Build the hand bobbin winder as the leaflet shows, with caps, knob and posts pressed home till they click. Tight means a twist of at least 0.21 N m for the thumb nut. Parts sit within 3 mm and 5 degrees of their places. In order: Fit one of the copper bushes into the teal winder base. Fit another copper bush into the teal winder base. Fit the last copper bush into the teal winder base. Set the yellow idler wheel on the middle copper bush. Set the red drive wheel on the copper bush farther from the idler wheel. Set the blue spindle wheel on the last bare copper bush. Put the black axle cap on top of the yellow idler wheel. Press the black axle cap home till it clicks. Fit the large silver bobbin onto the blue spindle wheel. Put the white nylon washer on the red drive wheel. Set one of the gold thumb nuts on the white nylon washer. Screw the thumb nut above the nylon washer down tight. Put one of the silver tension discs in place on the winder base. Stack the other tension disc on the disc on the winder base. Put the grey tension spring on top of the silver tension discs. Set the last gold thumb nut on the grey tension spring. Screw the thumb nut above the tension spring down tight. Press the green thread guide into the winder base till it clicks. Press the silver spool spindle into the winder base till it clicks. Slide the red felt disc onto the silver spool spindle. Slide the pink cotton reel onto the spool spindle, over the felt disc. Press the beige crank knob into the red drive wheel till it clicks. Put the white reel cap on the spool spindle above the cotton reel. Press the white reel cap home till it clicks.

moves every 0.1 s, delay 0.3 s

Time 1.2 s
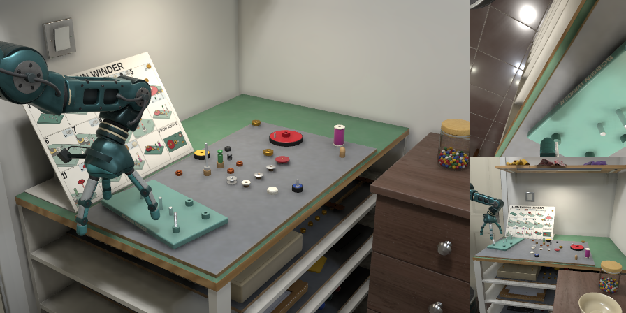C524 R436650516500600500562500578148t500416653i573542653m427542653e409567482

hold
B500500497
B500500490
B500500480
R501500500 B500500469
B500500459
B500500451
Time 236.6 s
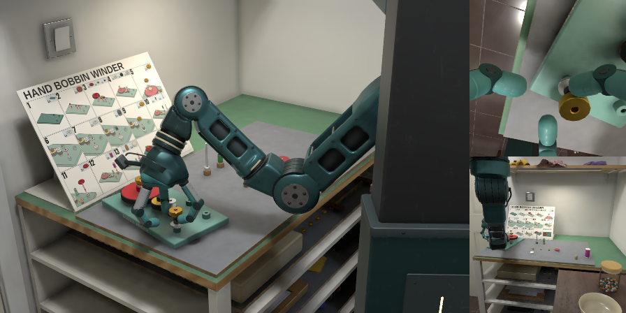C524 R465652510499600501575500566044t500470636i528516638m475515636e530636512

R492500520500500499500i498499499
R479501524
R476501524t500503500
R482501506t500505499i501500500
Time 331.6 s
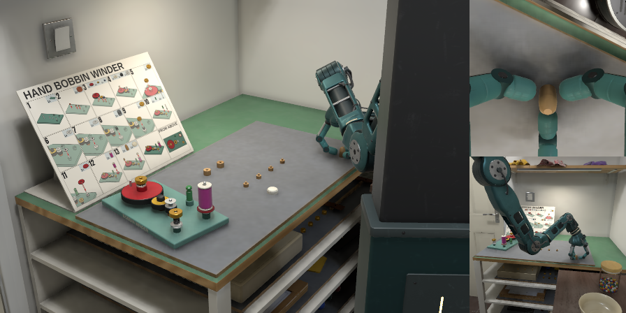C524 R569664614500600500433500426020t500482636i516509637m484509636e572629540

Rt500504500i497498500m504498500
Rt500500498i497498497m502499498
Rt500502497i494496495m505497496
Rt500505495i491495492m508496493
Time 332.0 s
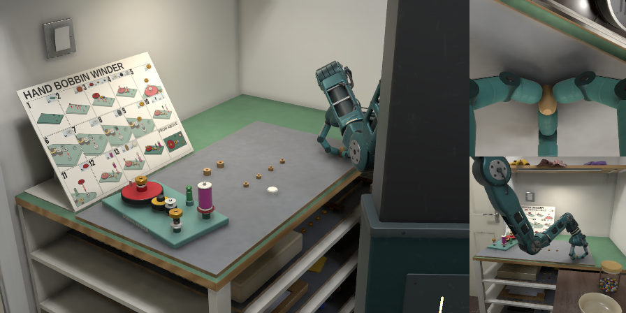C524 R569664614500600500433500426013t500485637i512507637m487508637e572629540

Ri492496494
Rm507496495
Rt500504498i493496495
hold
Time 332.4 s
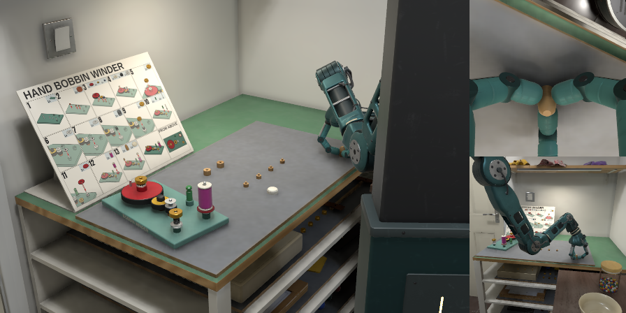C524 R569664614500600500433500426011t500486635i511506636m488507635e572629540

hold
R496487501500499500500
R490475502500497499500
R475477505500491499500
R459486507499485500500
R451493507499482500500
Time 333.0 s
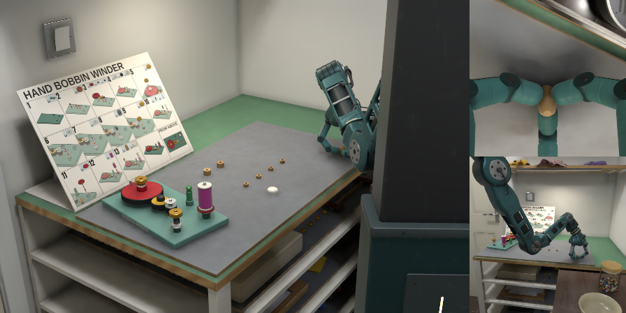C524 R568661614500600500434500425011t500486635i511506636m488507635e570628542

R449497506499482500500
R448498503499482500500
R449497500499482500500
R449497497500483500500
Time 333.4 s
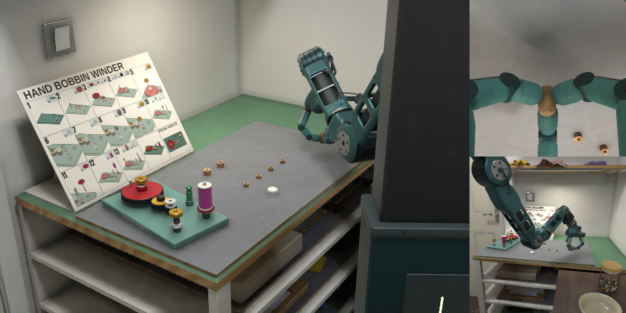C524 R550655616501600499452500412011t500486635i511506636m488507635e562624546

R449497494500483500500
R448496492500483501500
R450496490500483501500
R451496487500484500500
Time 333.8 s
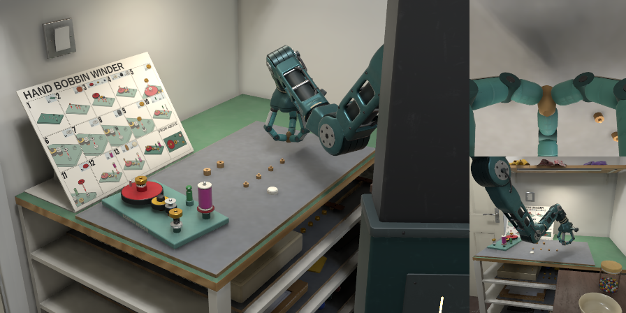C524 R528654616502600498477499403011t500486635i511506635m488507635e552620547

R451496484500484500500
R451496482500484501500
R452496481500484501500
R454496478500484501500
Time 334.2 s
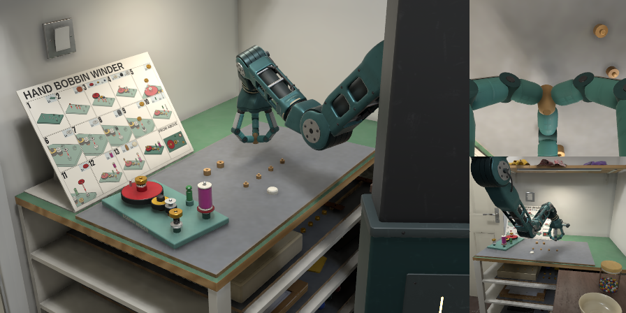C524 R506652611503600499502498400011t500486635i511506635m488507635e543616546

R455495477500485501500
R456496474500485501500
R456495472500485501500
R458495470500485500500
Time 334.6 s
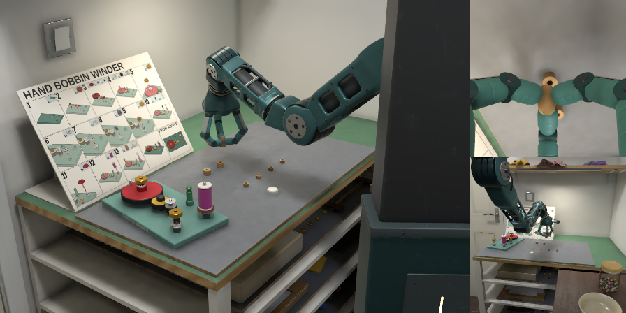C524 R487651603503600499523499403011t500486635i511506635m488507635e536613543

R459494469500485501500
R461495467500486501500i494496496m506495495
R463495465500486501500
R464495463500486501500
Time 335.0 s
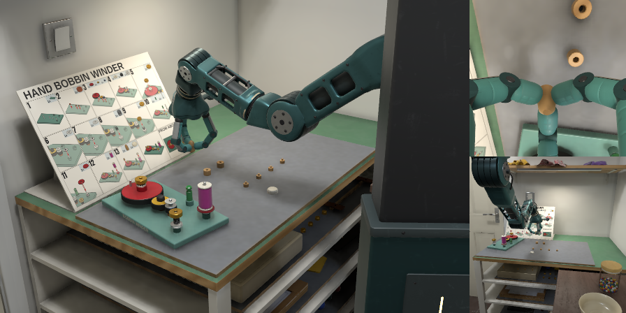C524 R466649589503600500547498412011t500486635i511506635m488507635e525607537

R466495462500486501500
R467494461499486501500
R470495462499487501500
R476502469500490501500i494495496m506495495
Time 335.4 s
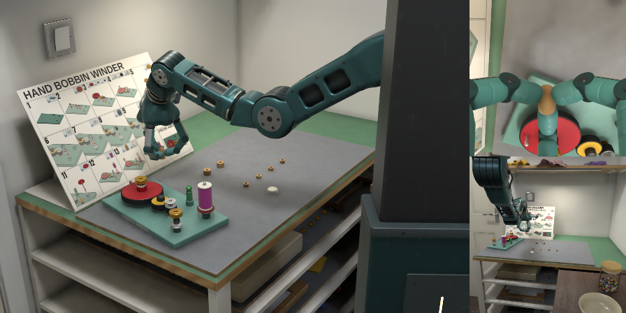C524 R450647574502600500565499424011t500486635i511506635m488507635e517602531

R484510477500493501500i494495496m506495495
R493508488500496501500i494495496m506495495
Ri494495496m506495495
Ri494495496m506495495
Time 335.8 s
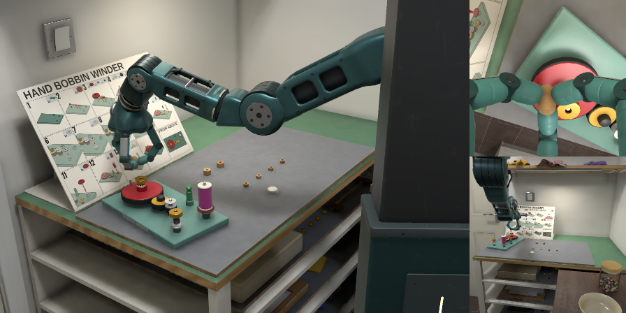C524 R439646560501600500576499435011t500486635i511506635m488507635e513599526

Rt500505497i494495496m506495495
Ri495495496m506495495
R500500500i495495496m506495495
R500501500i495495496m506495495
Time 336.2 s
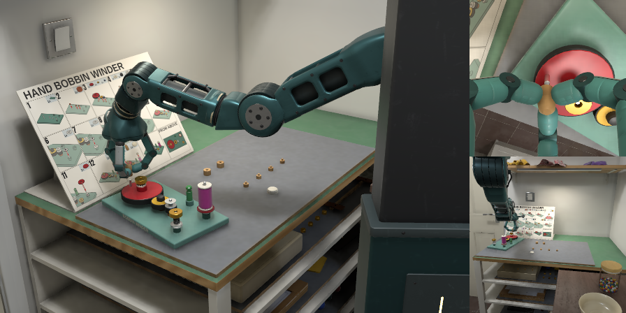C524 R437648557500600500579500438011t500486635i511506636m488507635e513599524

R500503500499500499500i495495496m506495495
R500505500i495495496m506495495
R500505501i495495496m506495495
R500505500i495495496m506495495
R500505500i495495496m506495495
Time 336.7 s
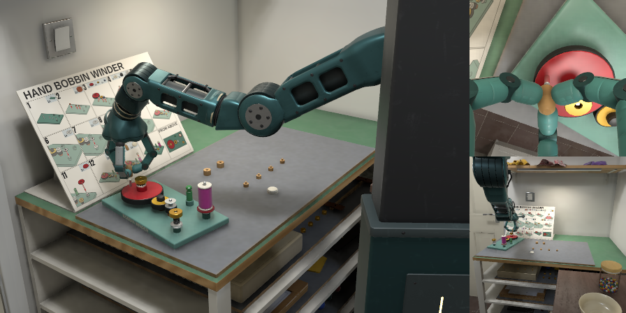C524 R437649557501600499579499438011t500486635i511506636m488507635e512599525

R500506500i495495496m506495495
R500505500i495495496m506495495
R500505500i495495497m506494496
R500505500i495495497m506494496
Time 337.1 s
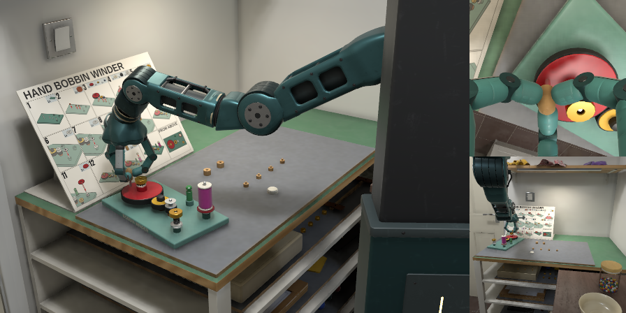C524 R437651557501600499579499438011t500486635i511506636m488507635e512599525

R500505500i495495496m506494495
R500505500i495495496m506494495
R500504500i495495496m506494495
Ri495495496m505494495
